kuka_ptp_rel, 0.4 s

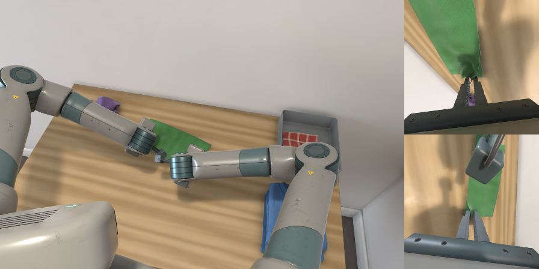R joints 77 18 -106 117 -142 86 28, 572 -8 23, 53 2 -85, 83 -18 52, 12. L joints 87 29 -120 113 40 -89 -2, 639 230 31, 55 38 -75, -84 27 -48, 12. Torso joints 714. Base. Camera 55 -149 961, 57 13 -81, 26 -97 2

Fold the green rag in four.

R: PTP_REL {A1 0.85, A2 0.11, A3 1.24, A4 -0.42, A5 3.95, A6 -0.58, A7 -1.70}
R: GRIP(16.9)
L: PTP_REL {A1 0.89, A2 1.11, A3 0.84, A4 0.85, A5 2.34, A6 0.44, A7 -1.07}
L: GRIP(22.1)
